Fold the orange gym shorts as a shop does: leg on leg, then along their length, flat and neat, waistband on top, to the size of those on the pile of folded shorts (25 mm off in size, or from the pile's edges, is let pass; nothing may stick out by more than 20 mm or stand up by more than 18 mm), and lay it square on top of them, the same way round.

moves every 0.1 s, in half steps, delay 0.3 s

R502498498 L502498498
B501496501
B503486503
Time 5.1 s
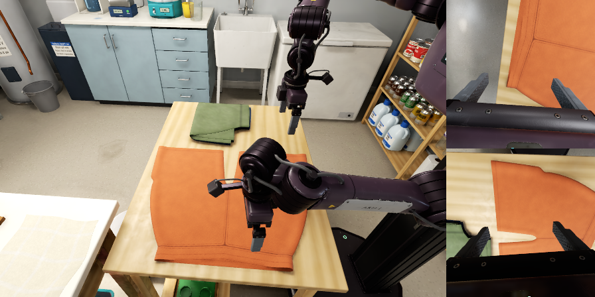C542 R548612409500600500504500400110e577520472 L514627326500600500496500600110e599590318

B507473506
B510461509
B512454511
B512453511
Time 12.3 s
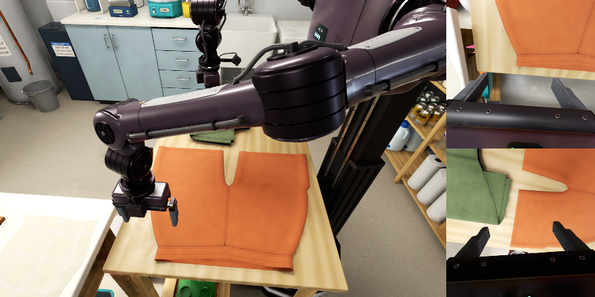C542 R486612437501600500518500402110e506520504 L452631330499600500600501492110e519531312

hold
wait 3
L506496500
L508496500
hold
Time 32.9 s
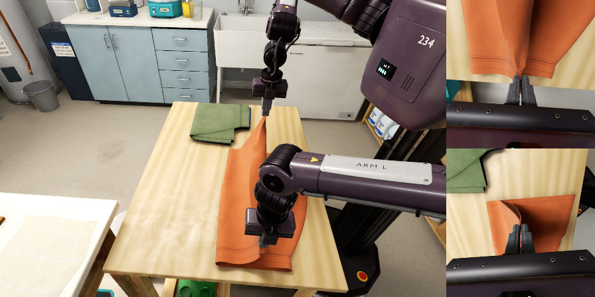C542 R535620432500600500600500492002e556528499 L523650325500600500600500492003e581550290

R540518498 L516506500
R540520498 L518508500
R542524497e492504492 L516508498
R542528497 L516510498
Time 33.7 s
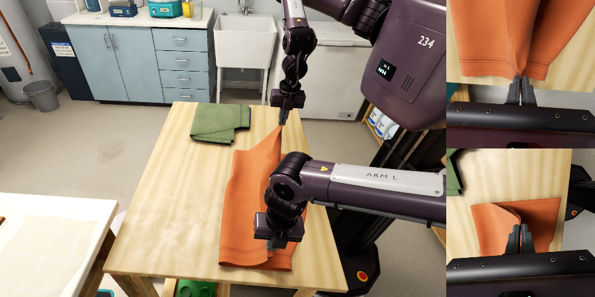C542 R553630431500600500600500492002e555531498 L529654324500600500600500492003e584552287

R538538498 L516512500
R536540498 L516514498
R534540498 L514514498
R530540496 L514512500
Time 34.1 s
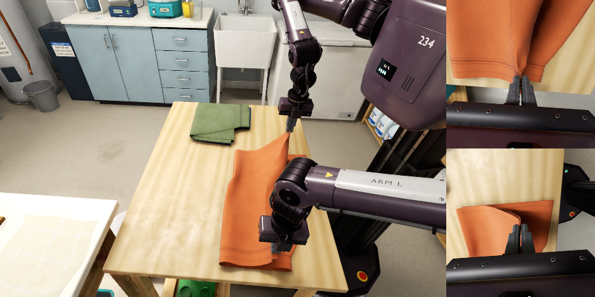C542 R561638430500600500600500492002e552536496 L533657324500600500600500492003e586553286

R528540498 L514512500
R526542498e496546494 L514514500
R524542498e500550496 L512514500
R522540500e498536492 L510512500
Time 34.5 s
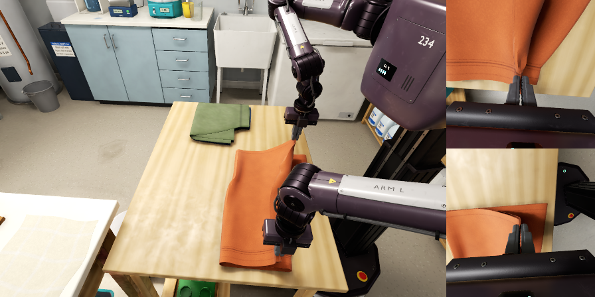C542 R568648429500600500600500492002e549543492 L536660323500600500600500492003e587555285

R518538500 L510512498
R516536500 L512512498
R514536500 L510512500
R512532500e506530498 L508510500
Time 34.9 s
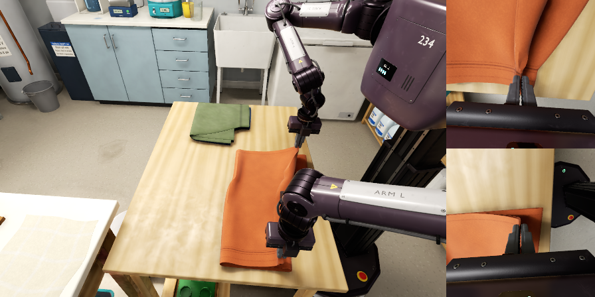C542 R572657429500600500600500492002e548552490 L538663323500600500600500492003e588556284

R510528500e512536506 L506508500
R510524500e510530504 L506508500
R508520500 L508506500
R504512500
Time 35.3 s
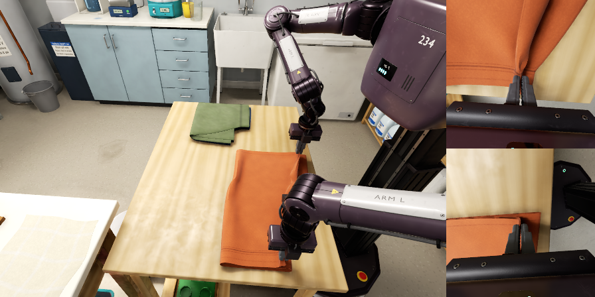C542 R575665428500600500600500492002e548559488 L539666323500600500600500492003e589557284

L504500500
hold
hold
hold
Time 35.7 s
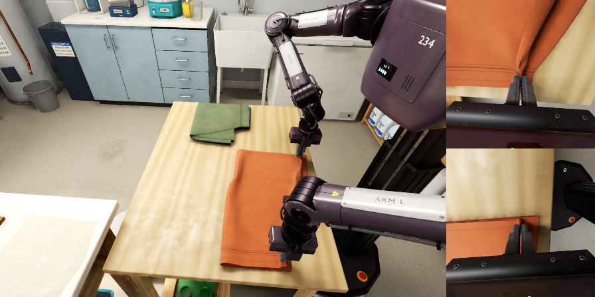C542 R576669428500600500600500492002e550563489 L540668323500600500600500492003e589558284

hold
L500498500
hold
L500498502
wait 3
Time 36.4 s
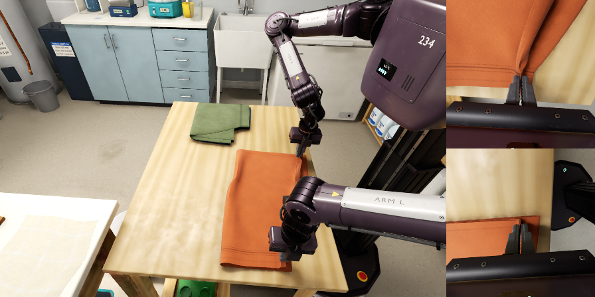C542 R576669428500600500600500492002e550563489 L540668323500600500600500492003e589558284

R504500500500500500510 L504498500500498500509
R506500500500500498520 L506498500500498500519
R508500500 L510500500
R510500502500500500530 L512500500500500500529
R512500500 L512498500
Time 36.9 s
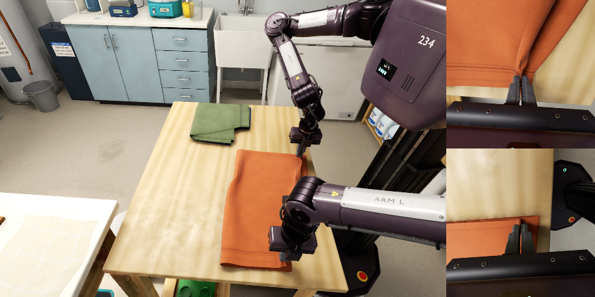C542 R576669428500600500600500492002e550563489 L540668323500600500600500493003e589558284

R510498500500500500530 L510498500500500500529
R510498500 L510498500
R510498500500500500503 L510496500500500500503
R508494500 L510494500
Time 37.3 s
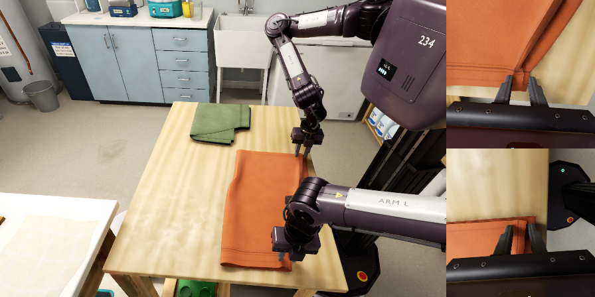C542 R578669428500600500600500492034e550564489 L542668323500600500600500493035e590558283

R508492500 L508490500
R508488500 L508486500
R508482500 L508482500
R498474500 L506474500e500486498
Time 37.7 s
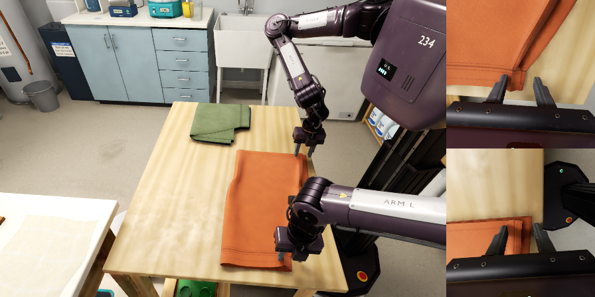C542 R580668428501600500600499492044e550564488 L544667323500600500600500493044e592558282

R486466502 L504466502e498478498
R478460504 L502458500e502478496
R474456504 L500456502e504486496
R472456502 L498456502e502488498
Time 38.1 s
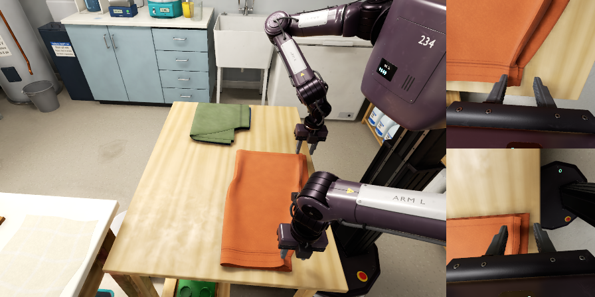C542 R580663428500600500600499493044e549563488 L545662323500600500600500493044e593556281

R472460504 L496458500e498484500
R474466504 L496464502
R478472502 L496472502
R488484502 L498484502
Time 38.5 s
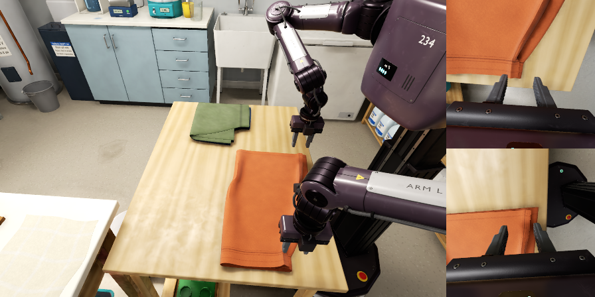C542 R573654428500600500600500493044e550556491 L544653323500600500600500493044e595551279

L500494500
L502498500
hold
R502500498 L502500504
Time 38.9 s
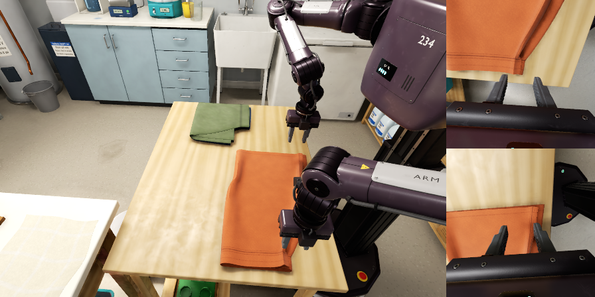C542 R569649429501600500600499493044e550551494 L543648323500600500600500493044e595549279

R502502490500502502500 L504502510500504500500
R504504478500504502500 L504506516500508500500
R504508470500506500500 L504510520500510500500
R502510466500506500497e481508452 L504512522500512500497
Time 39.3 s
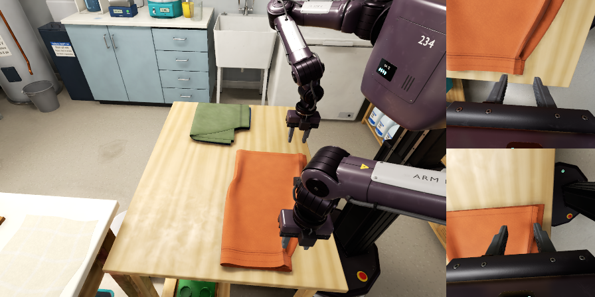C542 R569649428500600500600500492044e550551494 L543648323500600500600500492044e595549279

R504512462500506500500 L504512526500514500500
R504514462500508500496 L504516528500514500500
R504518462500508500500 L506520528500516500500
R502520464500508500500 L506520526500518500497
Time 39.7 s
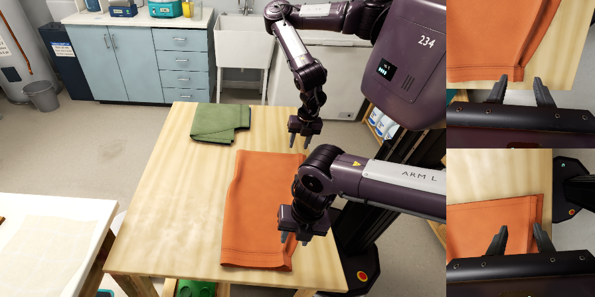C542 R570651421500600500599500488044e546553486 L544651328500600500599500484044e592550281

R502522468498508500500 L504522522498518502500
R502524470498510502497 L504526520500518502500
R504526476500510502500 L504528520500518500500
R502528480500508500500 L504528516500516500500
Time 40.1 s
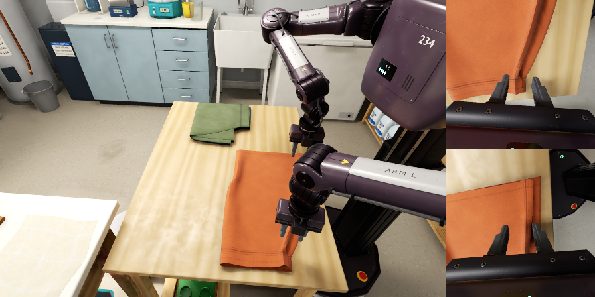C542 R570656413500600501598500482040e543557475 L544655333500600500596500471038e588552284

R502528484500506500500 L502528512500514500500
R502528488500506500500 L502528508500512500497
R502526494e500510488 L502526508
R502524496 L504524506
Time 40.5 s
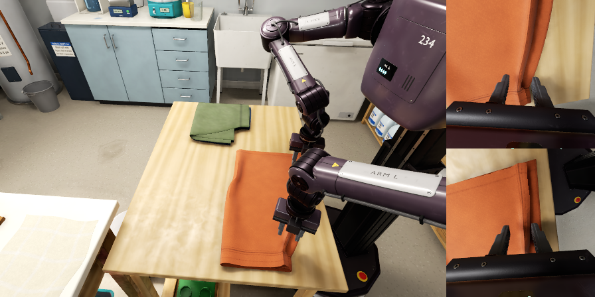C542 R570662407500600501597500475037e542563469 L545662337500600500591500459038e585555287

R502522498 L502520502
R502518500 L502516502
R500508500 L502508502
hold
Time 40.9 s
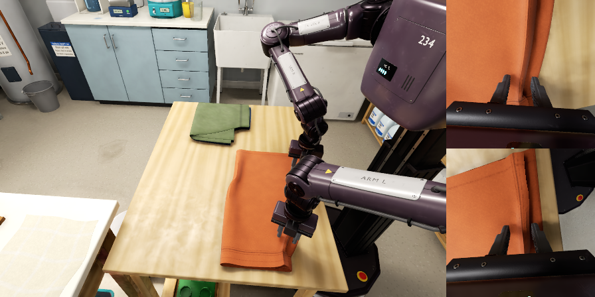C542 R570668406500600501596500473037e542566466 L545668338500600500590500456035e583558289

hold
hold
R504498502498500500493 L502498502500500500495
R504498502498500500486 L504498502500500502488
R506500502
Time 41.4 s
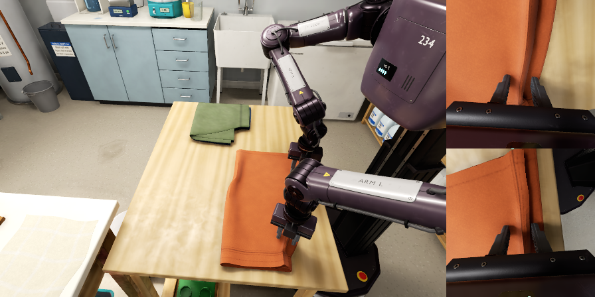C542 R570670406500600501596500473037e543567465 L545670338500600500590500456035e583560289

R506500500500500500479 L506498500500500500485
R506498500 L506498500
R506498500500500500492 L506498500500500500492
R506500500 L506498500
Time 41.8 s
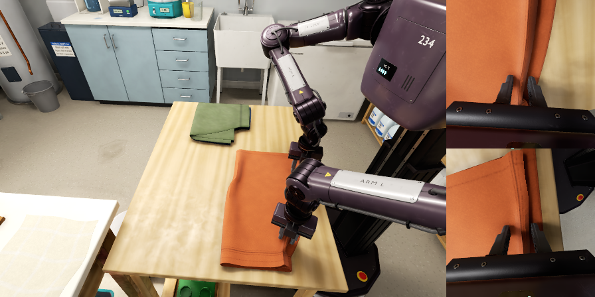C542 R571670406500600500596500473029e543567466 L545670338499600500590500456023e584559289

R506500500500500500495 L506500502500500500495
R506500502 L504500502
L504498500
hold
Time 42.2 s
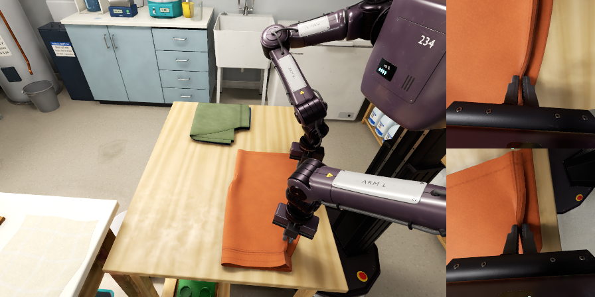C542 R572670406500600500596500473006e543568466 L546670338500600500590500456007e584559289

hold
hold
hold
R504498502
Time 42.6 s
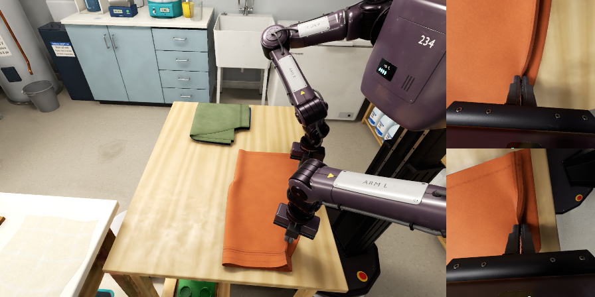C542 R572670406500600500596500473002e543568465 L547670338500600500590500456003e584559288

R506498500 L504498502
R506498500 L506498502
R508498500 L508498500
R510498500 L508496500
R512498500 L510496502
R512496500 L510496502e496494502
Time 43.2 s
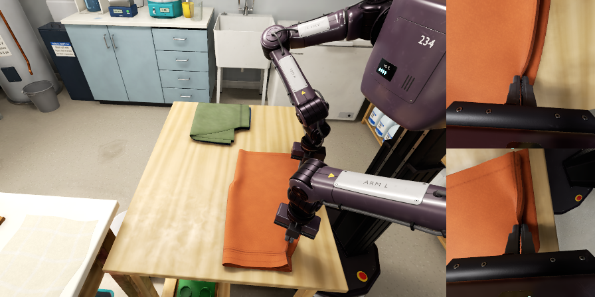C542 R573670405500600500596500473002e543568465 L547670338500600500590500456003e585559288

R514496500 L510496500
R514496500 L512496500
R514498502 L512496500
R512498502 L510498500
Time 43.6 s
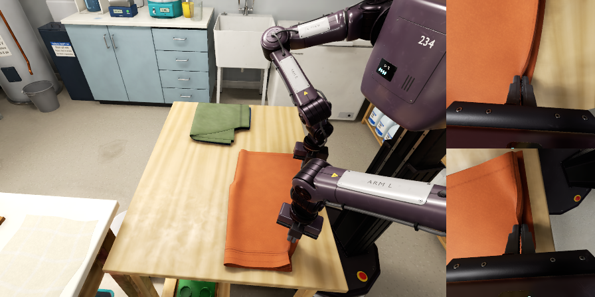C542 R575669405500600500596500473002e543569464 L549669338500600500590500455003e585559287

R510498502 L508498500
R508498500 L508498502
R506500500 L506498502
hold
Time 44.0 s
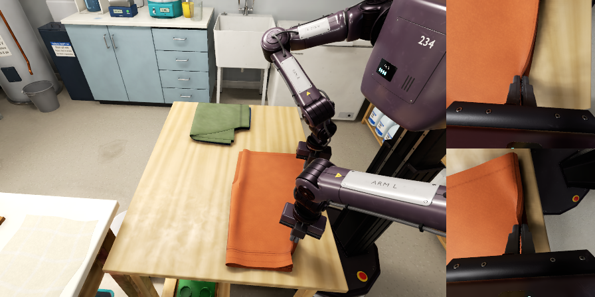C542 R577669405500600500596500473002e543569464 L551669338500600500590500456003e586558287

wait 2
R504498502500500500510 L504500502500500500510
R504498502500500500519 L504500502500500500519
R506500502 L506498500
R508500500498500500529 L506498500498500500528
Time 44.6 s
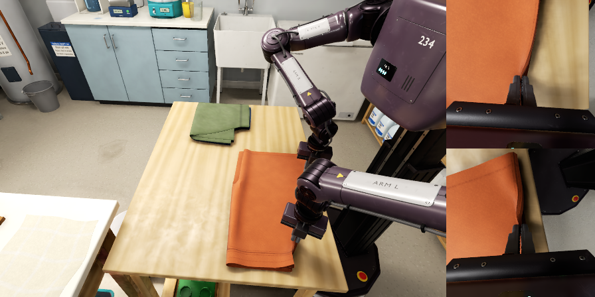C542 R578669405500600500596500473002e543570463 L551669338500600500590500456003e586558286

R508498500 L506498500
R506496502500500500522 L506496502500500500508
R504494502 L504492502
R502490500500500500504 L504490502500500500504
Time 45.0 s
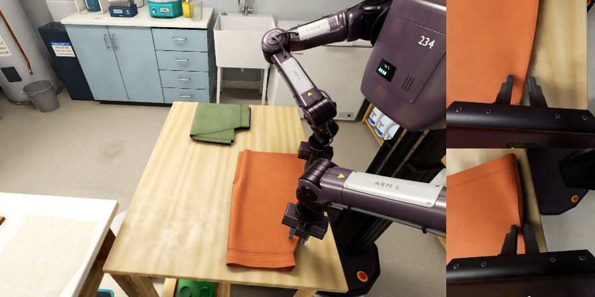C542 R579669405500600499596500473018e543570463 L552669337500600500590500456032e587558286

R502484500 L502484502
R502476502 L502476502
R500470504 L500468500
R496466502500498502500e492474500 L498464500500498500500
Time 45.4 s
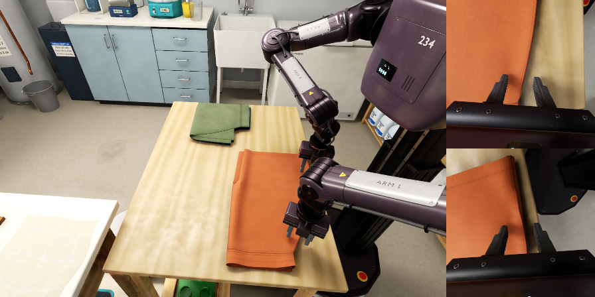C542 R580668405500600499596500473044e543570463 L553668338500600500590500456044e587558286

R488458502500488500500 L498460498500488500500
R476454504500478500500 L498460494500476500500
R466456508500474500500 L498462490500472500500
R458462509500474500500 L496466488500472500500
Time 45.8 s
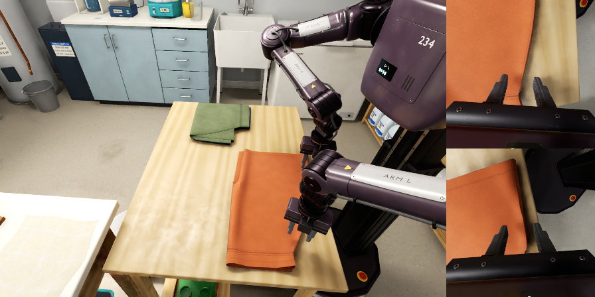C542 R579661405500600499597500474044e542566463 L553661337500600500590500456044e588555284

R450466509500476500500 L494470486500474500500
R446468509500478500500 L494476482500474500500
R442472511502480500500 L492478482500476500500
R438476511500480502500 L492482480498478500500
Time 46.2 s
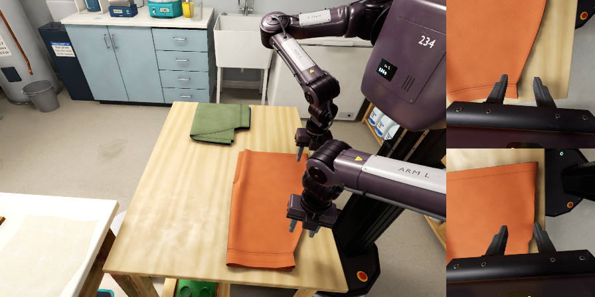C542 R572652406500600499600500492044e541557468 L552653335500600500597500475044e591552282

R434478511500482502500e504466524 L490486480498480500500
R434482511500482500500 L492488480500480500500e506492496
R434484511500484500500 L492488480500482500500e504486496
R436486513500486500500 L490490480500484500500e502490498
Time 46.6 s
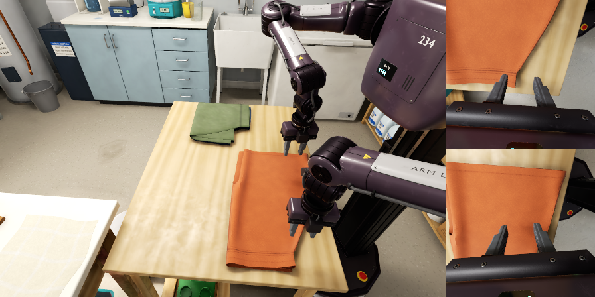C542 R559646408500600499600500508044e542551475 L550648331500600500600500493044e594550280

R438486513500486502500 L492494480500484500500e504500498
R438488511500486502500 L492494482500484500500
R444492509500488500500 L494496482500486500500
R450492509500490500500 L494496484500490500500
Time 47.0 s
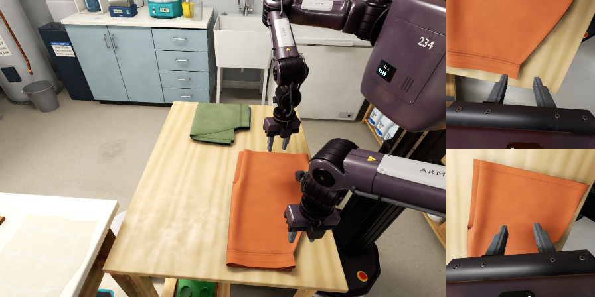C542 R544643411500600499598500521044e543545479 L547646326500600500600500507044e596548278

R470494506 L496496490
hold
hold
R504498502 L502498502
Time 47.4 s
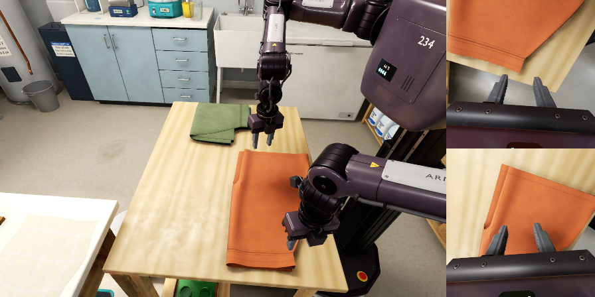C542 R531640412500600499595500530044e543543480 L545646322500600500598500518044e597548278

hold
hold
hold
L502500504
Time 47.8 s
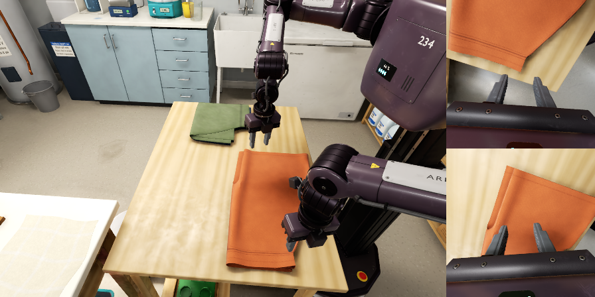C542 R530640413500600499595500531044e543543480 L545645321500600500598500518044e597548278

hold
L502498502
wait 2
L500498504
L500498508 B501501502
L498498512 B501502505
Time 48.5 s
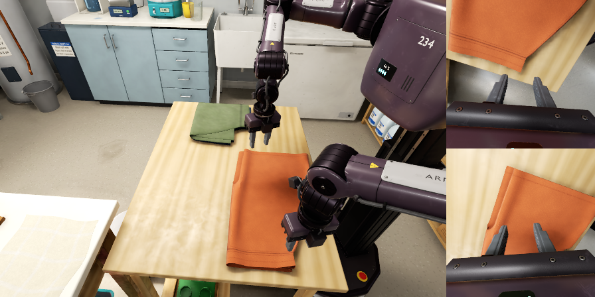C542 R530640413500600499595500531044e543542480 L545646321500600500598500518044e597548278

L496500516500502500500 B502502507
L496500520500504500500 B503503509
L495498524500506500500 B503504512
L493498530500506500500 B503505514
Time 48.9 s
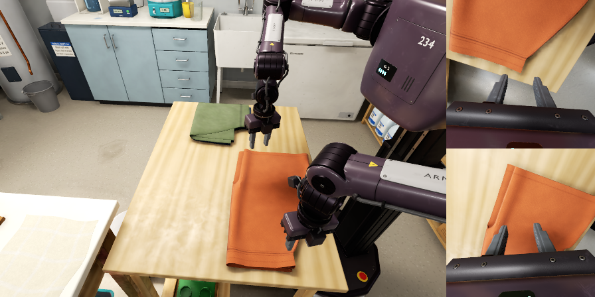C542 R529640411500600499595500532044e543542479 L545645322500600500598500519044e597548278

L493500534500506500500 B504505516
L490500538500506502500 B505506517
L489498539500508502500 B505507519
L488498543500508500500 B506507520
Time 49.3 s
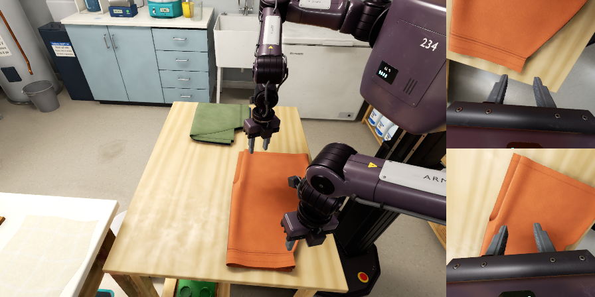C542 R528640405500600499594500535044e539543473 L545645322500600500598500518044e596549277

L488498545500508500500 B506507521
L487498547500510500500 B506507522
L488498549500510500500 B506508523
L489498551500508500500e459500532 B506508523
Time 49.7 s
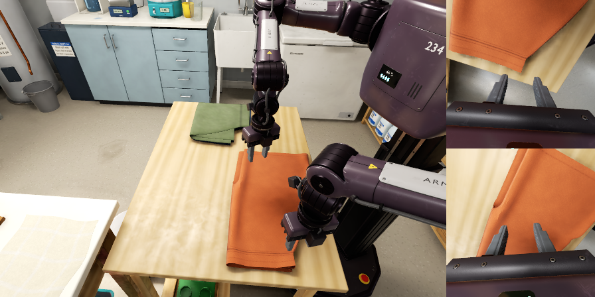C542 R526640395500600499591500541044e533543464 L545646322500600500598500518044e595550275

L488498549500508500500e460498532 B506508523
L487498548500510500500e462500532 B506508523
L486500548500510500500 B506508522
L488500546500508502500 B506507521
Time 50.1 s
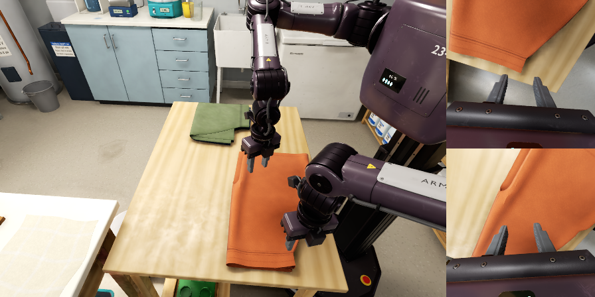C542 R525640383500600499588500547044e527542452 L545645322500600500598500518044e594550274

L489498545500508502500 B506507521
L489498543500508500500 B506506520
L489498539500508500500 B505506518
L492498535500506500500 B504506517
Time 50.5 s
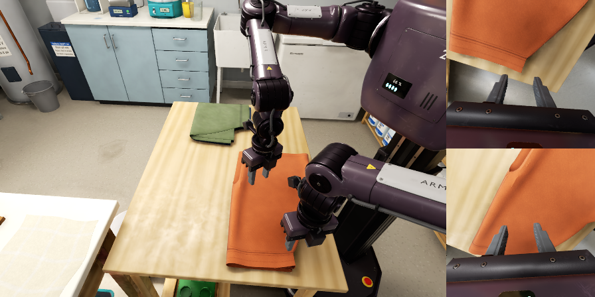C542 R524640371500600499585500553044e522542441 L545646322500600499598500518044e593551273

L493498531500506500500 B504505515
L493498527 B504504513
L494498523500504500500 B503504511
L496500518500504500500 B502503508
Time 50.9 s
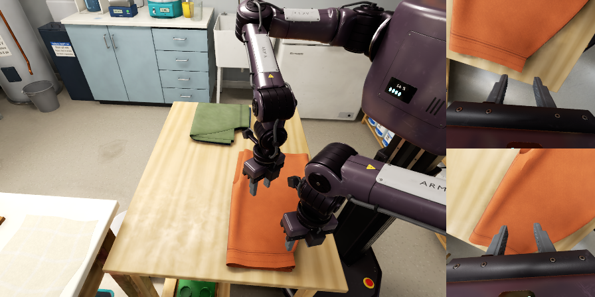C542 R525640362500600499582500558044e518542430 L545645322500600499598500518044e593552272

L500500513 B502502506
L501498509 B501501504
L501498504
hold
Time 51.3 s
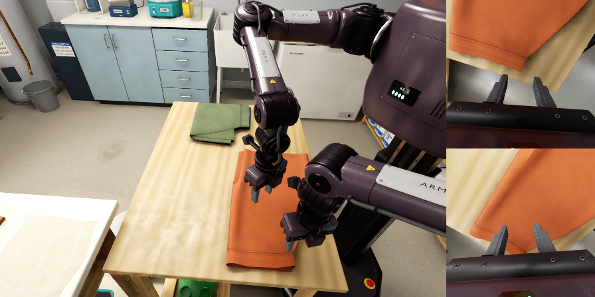C542 R525640356500600499580500560044e516542424 L545646322500600500598500518044e593552272

hold
R498500495500496500500 L502500501500494500500
R492500486502492501500 L500500500501488498500e497492503
R488500481503488499500 L500502500503482499500e494480504
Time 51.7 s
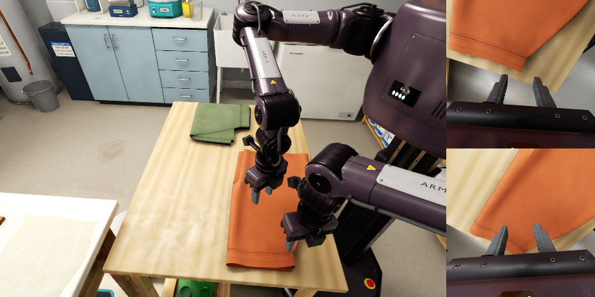C542 R525640356500600499580500560044e516542423 L545646322500600500598500519044e593552272

R487500478503488499503 L501502498503480499503
R487502478503486499500 L502502501503478499500e497498503
R485504476503484499500 L500502500503476499500
R484506475502482501500 L498504499503474499500
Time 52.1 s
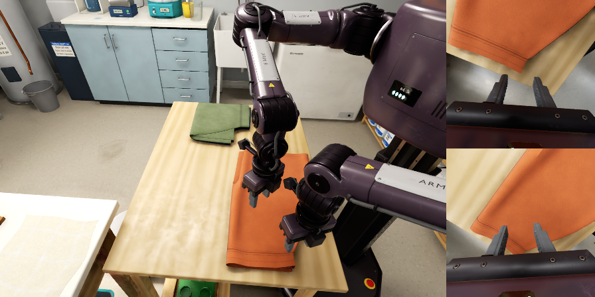C542 R522641353501600501575499566044e516542420 L544646322501600501596499529044e592550273

R482506474502482501504 L500506500503470499500
R482506472503480499500 L499506502503470499500
R483506470503480499500 L500506500503468497503
R482508472503478499500 L500508500503466497500
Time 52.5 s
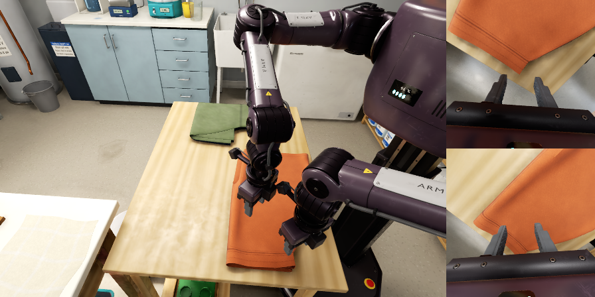C542 R519642347501600503566497575048e517542413 L544647322502600503588497547047e592551273

R484510475503478499503 L501508503503466499500
R486512476503478499500 L499508502503466499500
R486512474504476499500 L499510502503464497500e499510502
R485512476504476499500 L500510500503464497500
